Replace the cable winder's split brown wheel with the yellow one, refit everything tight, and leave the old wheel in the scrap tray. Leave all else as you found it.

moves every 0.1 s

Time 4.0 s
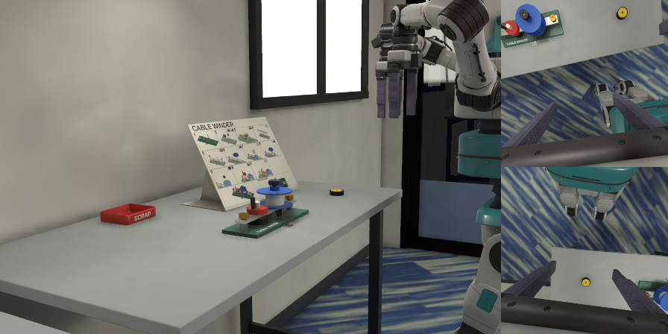C509 R614534702500600500443500418128e664480756 L605530629500600500557500582128e616472555

hold
R500502500 L500502500
R500508500e500508500 L500508500e500508500
R500516500e500517500 L500516500e500517500
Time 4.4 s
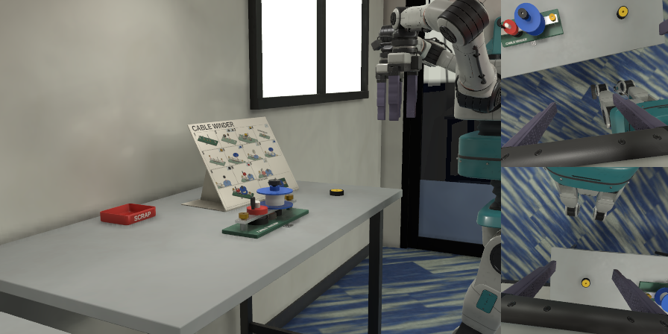C509 R614537702500600500443500418128e664481756 L605533629500600500557500582128e616474555

R500522500e500522500 L500522500e500522500
R500526500e500523501 L500526500e499523500
R500525500e500523501 L500525500e499522500
R499522500e500521500 L500522500e499521500
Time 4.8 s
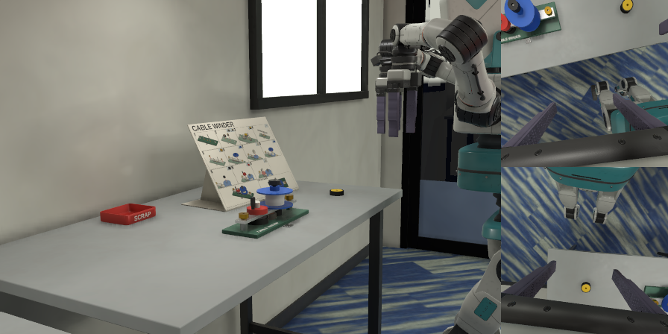C509 R614548702500600500443500418128e664491757 L605543629500600500557500582128e616484555

R500519500e500520500 L500519500e500520500
R500519500e500520500 L500519500e500520500
R500520500e500520500 L500519500e500520500
R500518500e500519500 L500518500e501519500
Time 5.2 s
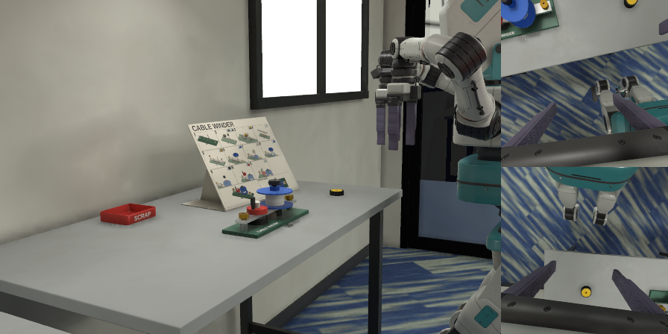C509 R614557702500600500443500418128e664500757 L605552629500600500557500582128e616493555

R500513500e501516499 L500513500e502517501
Re501508499
L500501500
hold
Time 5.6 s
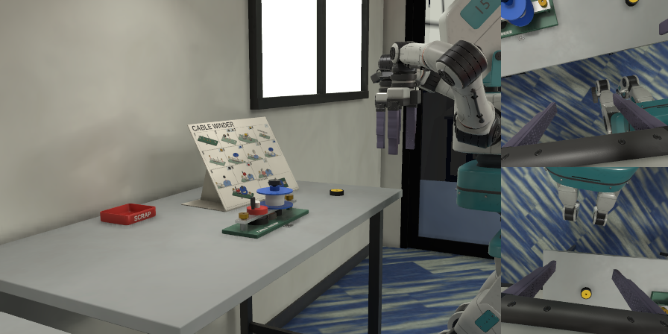C509 R614559702500600500443500418128e664504756 L605554629500600500557500582128e616497555

hold
hold
hold
L500500500 B500500504
B499500511
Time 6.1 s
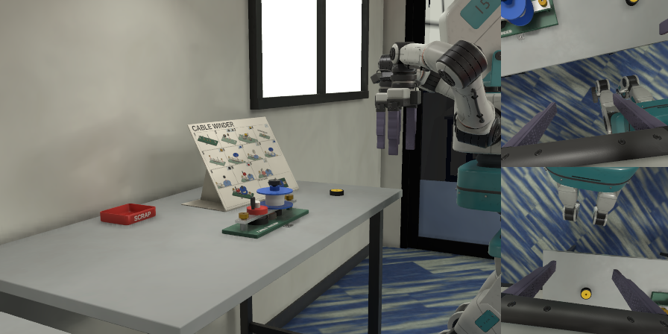C509 R614559701500600500444500417128e663504756 L605554629500600500556500583128e616497555

B498500520
B496500528
B496500535
B495500542
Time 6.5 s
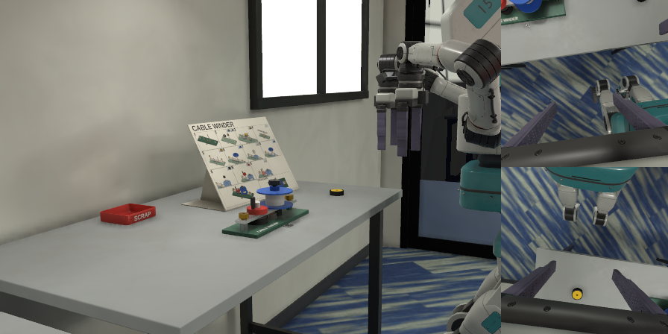C509 R611559694500600500450500413128e656504752 L609554621500600500550500587128e626497548

L500500499 B495500549
R500500499 B494499555
B493499561
B492500566
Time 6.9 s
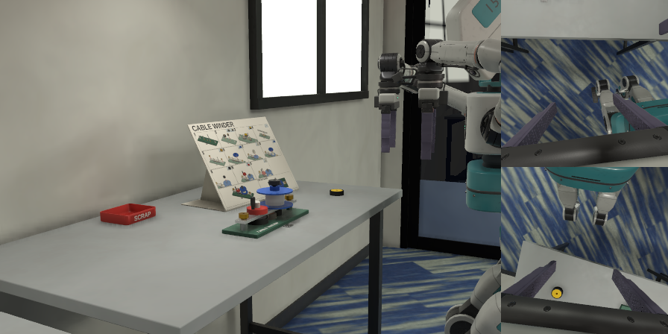C509 R608559678500600500466500406128e643504743 L618554605500600500534500594128e647497537

B492500570
B492499574
R500500500 B492499577
B491499579
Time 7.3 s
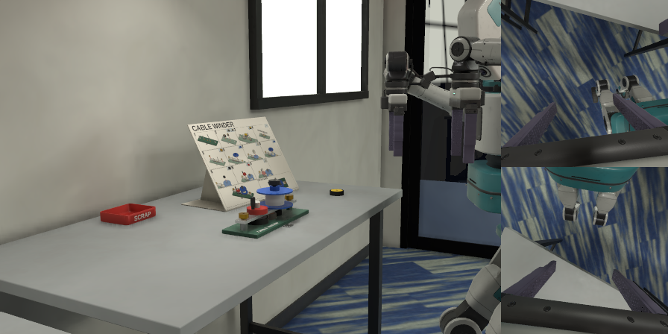C509 R608559656500600500488500401128e627504728 L634554588500600500512500599128e678497527

B491500580
B491500581
B491499581
B491499580
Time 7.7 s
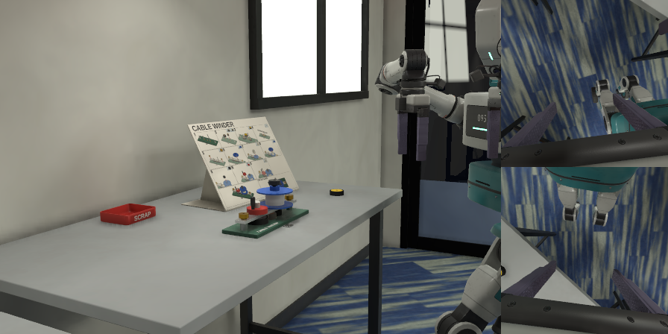C509 R614559633500600500513500401128e615504707 L656554573500600500487500599128e714497525

B491499578
B492500575
B492500571
B492499567
